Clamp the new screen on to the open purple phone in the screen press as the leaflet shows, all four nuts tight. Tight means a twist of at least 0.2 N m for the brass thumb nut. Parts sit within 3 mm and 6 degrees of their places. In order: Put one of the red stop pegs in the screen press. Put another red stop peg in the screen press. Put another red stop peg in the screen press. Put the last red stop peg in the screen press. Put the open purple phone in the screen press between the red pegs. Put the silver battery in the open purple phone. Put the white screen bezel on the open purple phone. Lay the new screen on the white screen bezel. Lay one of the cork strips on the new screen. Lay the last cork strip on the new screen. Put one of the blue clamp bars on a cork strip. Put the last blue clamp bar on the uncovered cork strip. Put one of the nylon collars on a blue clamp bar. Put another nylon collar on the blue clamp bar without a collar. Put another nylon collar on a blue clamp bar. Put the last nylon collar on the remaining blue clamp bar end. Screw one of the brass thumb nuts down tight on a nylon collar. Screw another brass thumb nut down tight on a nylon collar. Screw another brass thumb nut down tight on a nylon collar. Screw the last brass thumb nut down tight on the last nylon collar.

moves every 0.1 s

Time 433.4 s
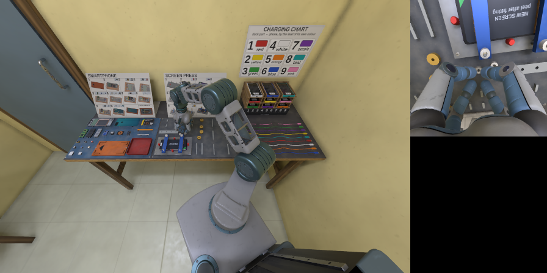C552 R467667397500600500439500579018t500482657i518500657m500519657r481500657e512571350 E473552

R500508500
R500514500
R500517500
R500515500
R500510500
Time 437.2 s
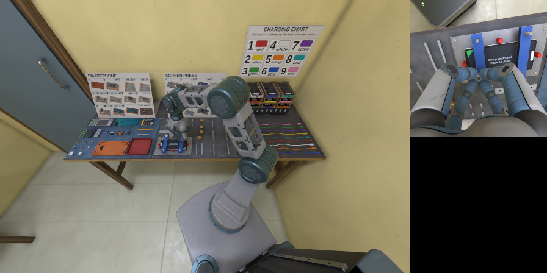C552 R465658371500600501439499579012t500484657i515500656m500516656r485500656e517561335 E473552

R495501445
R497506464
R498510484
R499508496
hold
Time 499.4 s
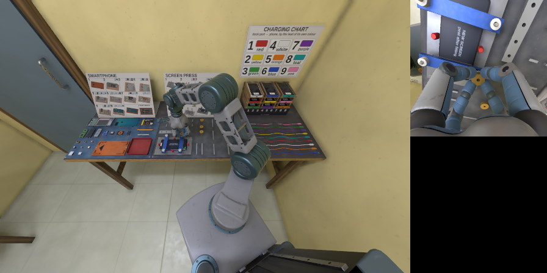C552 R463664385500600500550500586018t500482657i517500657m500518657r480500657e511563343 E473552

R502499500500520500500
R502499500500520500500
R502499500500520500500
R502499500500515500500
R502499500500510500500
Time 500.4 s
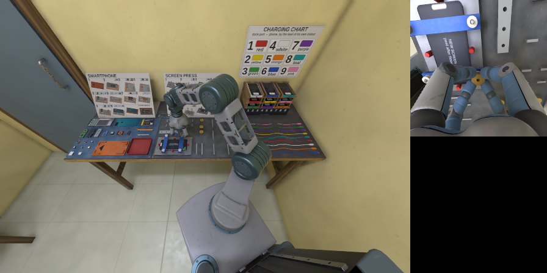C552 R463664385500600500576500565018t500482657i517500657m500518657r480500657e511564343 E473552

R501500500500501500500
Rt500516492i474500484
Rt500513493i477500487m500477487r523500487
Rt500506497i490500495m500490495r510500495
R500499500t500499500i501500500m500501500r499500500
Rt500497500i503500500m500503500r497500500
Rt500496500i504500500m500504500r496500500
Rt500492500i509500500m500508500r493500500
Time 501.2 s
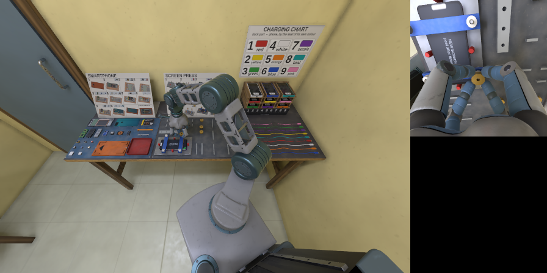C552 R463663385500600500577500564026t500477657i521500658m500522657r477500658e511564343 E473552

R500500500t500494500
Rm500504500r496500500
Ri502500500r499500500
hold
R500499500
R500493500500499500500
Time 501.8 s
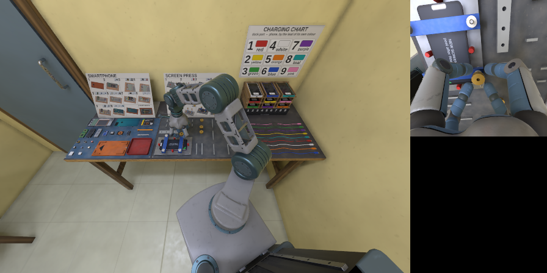C552 R463663385500600500577500564036t500472657i528500658m500528657r472500658e511564343 E473552

R501487501500498500500
R508483506500487500500
R517483513500473500500
R523489519500463500500
R524496520500460500500
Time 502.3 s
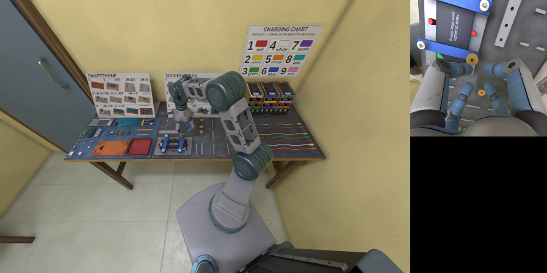C552 R471656391499600500544500590036t500472657i528500658m500528657r472500658e516562343 E473552

R523500520500459500500
R524500520500458499500
R525500520500458499500
R524500520500459500500e512507508
R524501521500459500500e512508508
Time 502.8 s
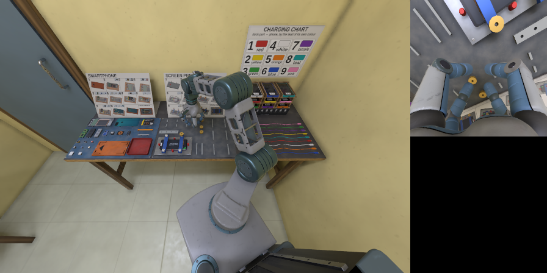C552 R483656402500600500469500595036t500472657i528500658m500528657r472500658e522564347 E473552

R525503520500459500500e510507509
R523512519500460500500e509509510
R521521517501464500500
R514523512501476500500
R506520506500489500500
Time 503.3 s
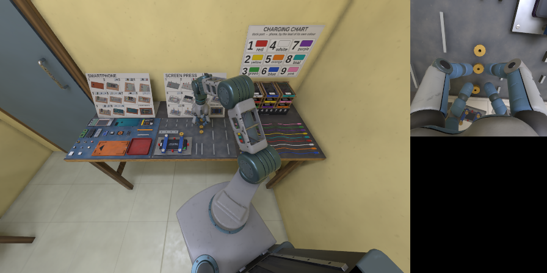C552 R493664411500600500422500562036t500472657i528500658m500528657r472500658e526569353 E473552

R501513501
hold
hold
hold
R500503500
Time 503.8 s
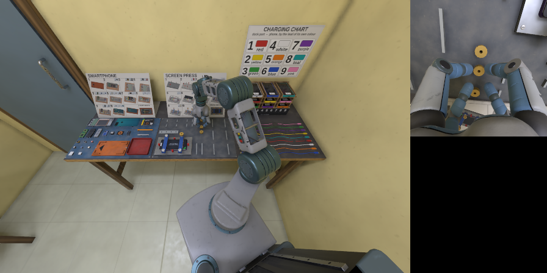C552 R494667411500600500421500561036t500472657i528500658m500528657r472500658e525570354 E473552

R499508500
R499514500
R499517501
R500515500
R500510500
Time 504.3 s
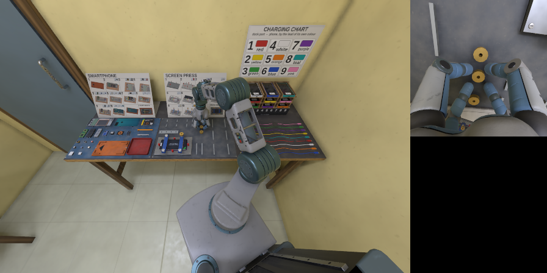C552 R493674411500600500421500561036t500472657i528500658m500528657r472500658e524573356 E473552

R500505500
hold
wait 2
Rt500504501i494500500m500495500r506500500
hold
Rt500505500i494500500m500495500r506500500
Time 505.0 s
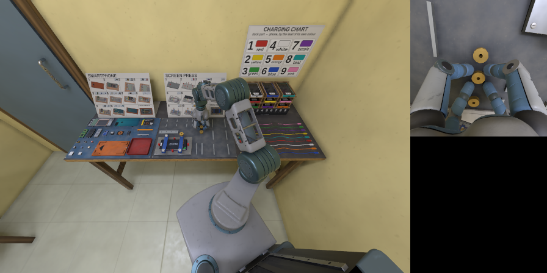C552 R493675411500600500421500561030t500475658i524500658m500524657r476500658e524573357 E473552

Rt500506500i494500500m500495500r506500500
Rt500506500i494500500m500495500r506500500
Rt500501500i499500500m500495500r501500500
Rt500503499i495500498m500497499r504500498
Rt500507497i489500495m500492496r510500495
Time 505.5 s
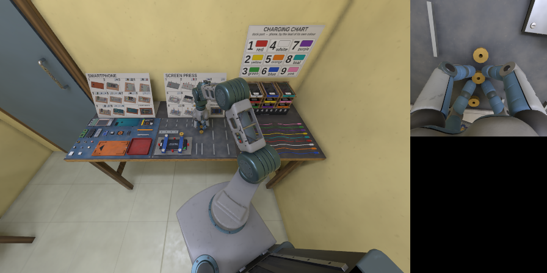C552 R493674411500600500421500561023t500478658i521500658m500520658r479500658e524573357 E473552

Rt500511495i484500492m500487493r516500492
Rt500511494i483500491m500485492r517500491
R500495500500499500500r516500492
R499487499500498500500i484500492
R494476496500490500500
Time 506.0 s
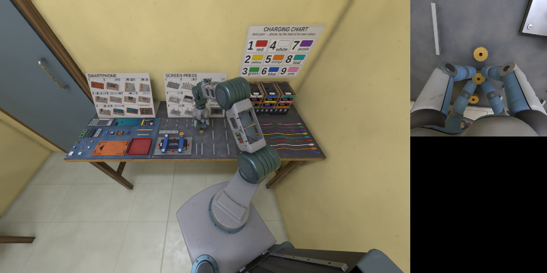C552 R493671411500600500419500559019t500480657i519500658m500519657r481500657e524572356 E473552

R485465492500477500500
R476466489500465500500
R470477486500458499500
R468489486500455499500e486499492
R468496486500454500500e486503495
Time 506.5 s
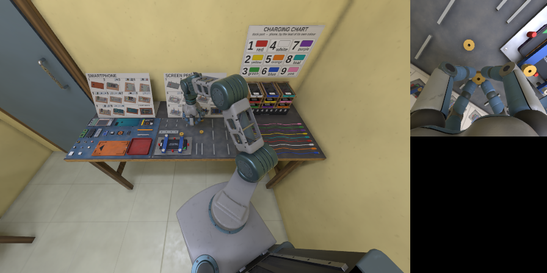C552 R479659404500600500400500493019t500480657i519500658m500519657r481500657e520567350 E473552

R469499485500453500500e485504496
R468500485500453500500
R468500484500454500500
R469500485500454500500
R469500485500454500500
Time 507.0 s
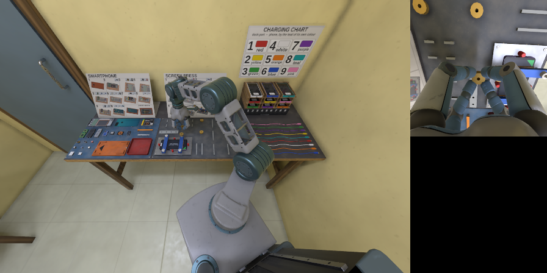C552 R462659396500600500440501420019t500480657i519500658m500519657r481500657e511569348 E473552

R469500485500453501500
R468499485500453501500
R469499485500454500500e483507496
R469500485500455500500
R471501486500456500500
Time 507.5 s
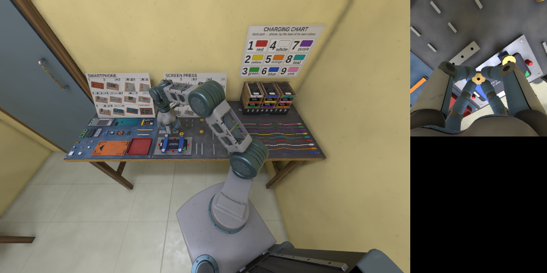C552 R447659389500600500513500401019t500480657i519500658m500519657r481500657e502571347 E473552

R476502489500464500500
R483504493500475500500
R491504496500486501500
hold
hold
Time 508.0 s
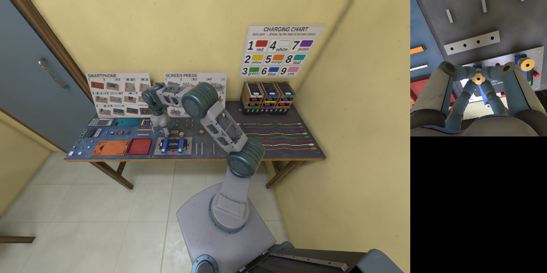C552 R439660385500600500552500414019t500480657i519500658m500519657r481500657e496572346 E473552

hold
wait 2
R500501500
R500502500
R500503499
R500503499t500509496m500485492
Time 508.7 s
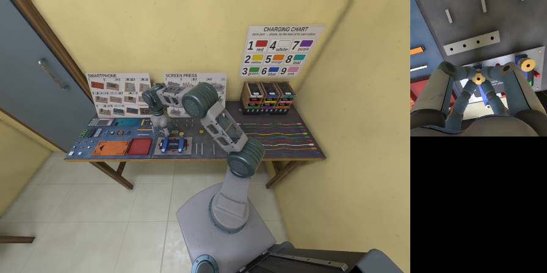C552 R439661385499600500551500414019t500480657i519500658m500519657r481500657e496573346 E473552

R500503500
R500503500
R500502500
hold
hold
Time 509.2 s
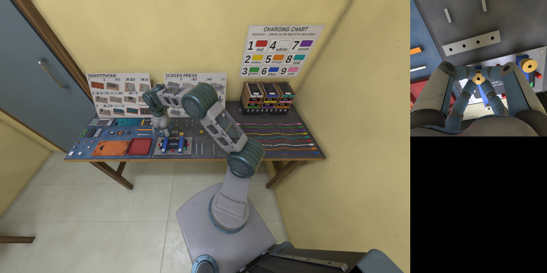C552 R439662385499600500551500414019t500480657i519500657m500519657r481500657e496573346 E473552

R500500500500522499500t500511495i482500490m500483491r518500491
R500500500500544499500
R500500501500556500500e501500500
R500500501500559500500
R500500501500560500500
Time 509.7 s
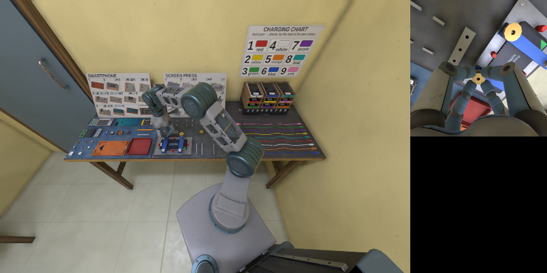C551 R439662385500600500469500405019t500481657i519500657m500519657r481500657e495573346 E473552

R500500501500560500500e501500500
R500500501500560500500
R500500501500560500500
R501500501500560500500
R501500501500560500500e500501501
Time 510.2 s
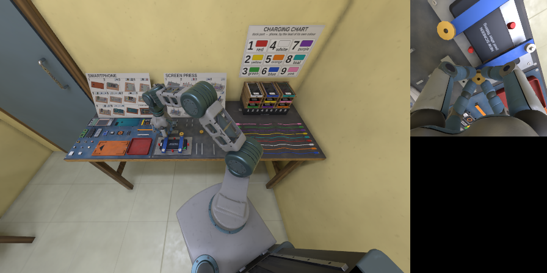C551 R439662385500600500401500485019t500481657i519500657m500519657r481500657e495572346 E473552

R501500501500560499500
R501500501500560500500
R501500501500561500500
R501500500500561500500
R501500500500560500500e501500500
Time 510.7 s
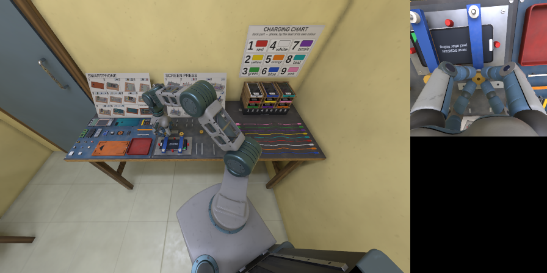C552 R439662385500600500434500575019t500481657i519500657m500519657r481500657e495571346 E473552

R501500500500560500500
R501500500500560500500
R501500500500560500500
R501500500500560500500
R501500500500560500500e501501500
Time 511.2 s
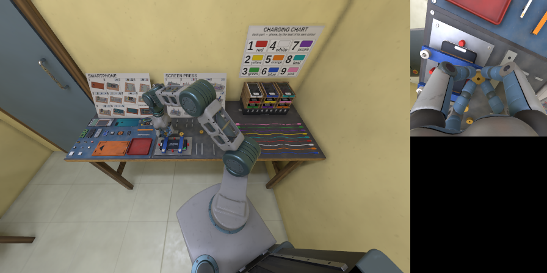C552 R439663385500600500547500588019t500481657i519500657m500519657r481500657e494570347 E473552

R501500500500560500500
R501500500500560500500
R501500500500560500500
R501500500500560500500
R500500500500560500500e499498500
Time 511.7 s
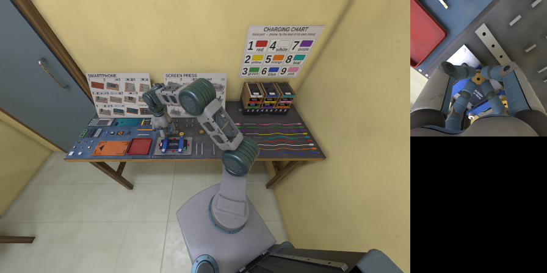C552 R440662385500600500600500498019t500480657i519500657m500519657r481500657e494569347 E473552

R500500500500556500500
R500500500500536500500
R500500500500514500500i482499490m499482490r518499490
Ri482499491r518499490
hold
Rt500508496i486499493m500487493r514499493
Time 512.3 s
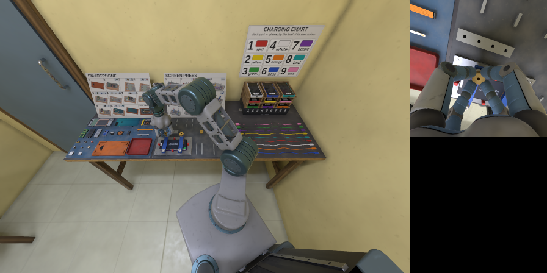C552 R440662385499600500590500456019t500480657i519500657m500519657r481500657e494569347 E473552

R500500500500498499500t500503499i495500498m500495498r505500498
R500500500500496500500t500499500i501500500m500501500r499500500
R500500500500490500500t500497500i503500500m500503500r497500500
R501500500500481500500t500495500i505500500m500505500r495500500
R500501500500464500500t500495500i506500500m500506500r494500500e502504500
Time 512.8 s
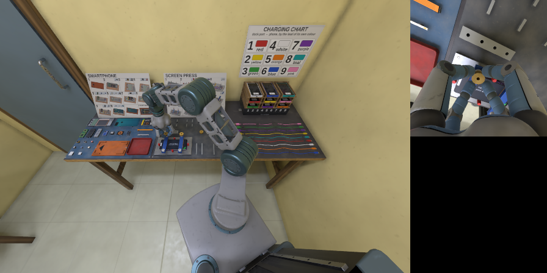C552 R439662385500600500594500466025t500478657i522500657m500521657r478500658e494569347 E473552

R500500500500448500500r496500500
R500499500500441500500i502500500m500502500
R500500500500440500500
R500500500500439500500
R500500500500439500500e501504500
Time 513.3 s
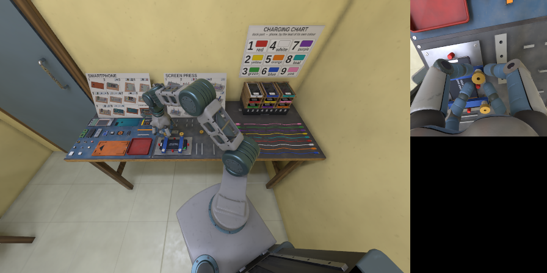C552 R440662385500600500574500567034t500473657i526500658m500526657r473500658e494570346 E473552

R500500500499439500500
R500500500499439500500
R500500500500439501500
R500500500500440501500e502502500
R500500500500440500500
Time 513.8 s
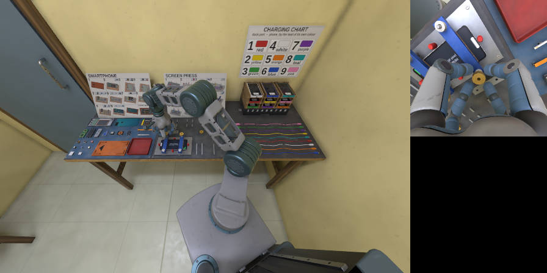C551 R440662385500600500472500596034t500473657i526500658m500526657r473500658e495571347 E473552

R500500500500439500500
R500500500500439500500e501504500
R501500501500440500500
R500500500500440500500
R499500500500439500500
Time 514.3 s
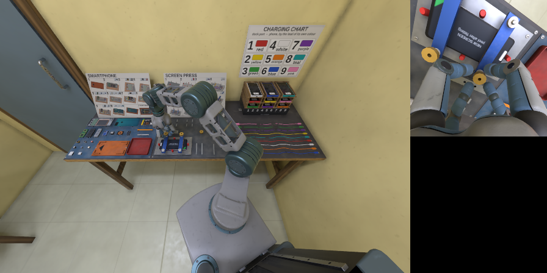C552 R440662385500600500401500517034t500473657i526500658m500526657r473500658e495572347 E473552

R500500499500439500500
R500500500500439500500e502504499
R500500500500439500500
R500500500500440500500
R500500500500440500500
